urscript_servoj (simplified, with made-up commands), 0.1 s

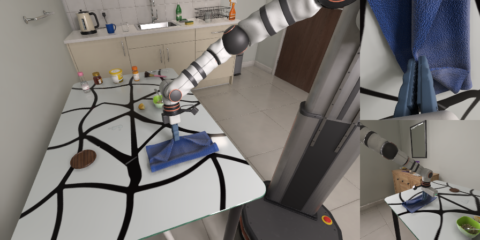R joints -15 57 52 85 -58 -1, 203 -557 44, 13 14 -98, 67 72 19, 4. Torso joints 882. Camera 692 -250 553, -70 -40 -59, -47 88 -5
servoj([-0.2597, 1.0006, 0.9050, 1.4870, -1.0119, -0.0173])
rq_move(245)
set_torso([0.882])

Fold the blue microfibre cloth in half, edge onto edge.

servoj([-0.1741, 0.9338, 0.8346, 1.3348, -1.0208, -0.0072])
rq_move(255)
